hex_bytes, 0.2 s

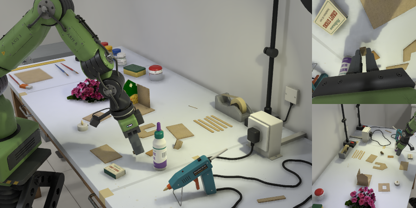R -80 643 1129, 26 96 8, -27 0 96, 15. Camera 686, -2 41 91, 100 4 0

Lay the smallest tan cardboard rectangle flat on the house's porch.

743A7E82A7C97FC72DDD2
